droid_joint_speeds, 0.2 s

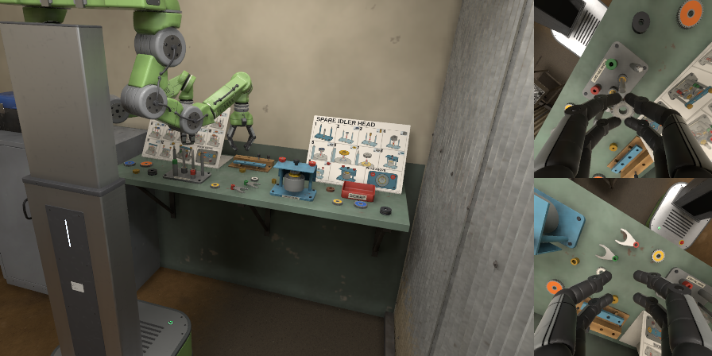R joints 20 -25 76 63 118 150 -22, 435 -329 170, 0 0 -100, -50 86 0, 29, tips 18 -23 147, 18 22 146, -18 22 146, -18 -23 146. L joints -36 3 50 59 120 148 11, 455 -74 155, 0 0 -100, 82 58 0, 4, tips 19 9 145, 18 -10 145, -18 -10 145, -18 10 145. Torso joints 799. Base. Camera -944 -836 626, 89 25 -37, 29 -96 4

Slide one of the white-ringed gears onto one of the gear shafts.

[0.00, 0.00, 0.00, 0.00, 0.00, 0.00, 0.00, 0.77, 0.000, 0.000, 0.000, 0.000, 0.000, 0.000, 0.000, 0.000, 0.000, 0.000, 0.000, 0.000, 0.03, -0.20, 0.14, 0.10, -0.07, 0.09, -0.10, 1.00, 0.000, 0.000, 0.000, 0.000, 0.000, 0.000, 0.000, 0.000, 0.000, 0.000, 0.000, 0.000, 0.000, 0.000, 0.000, 0.00]
